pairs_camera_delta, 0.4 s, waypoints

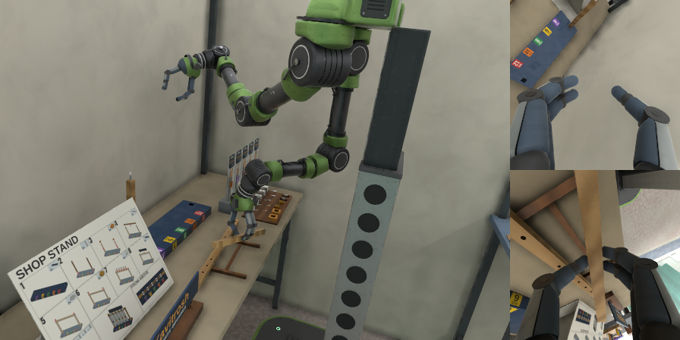R -48 232 1370, 0 100 2, 83 1 -56, 14, tips 0 -15 144, 12 16 146, -12 16 146. L -305 -290 1435, -52 83 -18, -72 -55 -42, 48, tips 0 33 146, 12 -32 146, -12 -32 147. Base. Camera 794, 10 -93 -36

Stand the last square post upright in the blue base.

R: position x=-30 y=-34 z=+21 rotation rx=-20.7 ry=+20.3 rz=-0.5 grip=-14 thumb thumb_x=+0 thumb_y=+19 thumb_z=-8 index index_x=+0 index_y=-17 index_z=-7 middle middle_x=+0 middle_y=-17 middle_z=-7 | L: position x=+0 y=+0 z=+0 grip=+1 thumb thumb_x=+0 thumb_y=+0 thumb_z=+0 index index_x=+0 index_y=+0 index_z=+0 middle middle_x=+0 middle_y=+0 middle_z=+0 | base forward=+0 left=+0 turn_left=+0.0
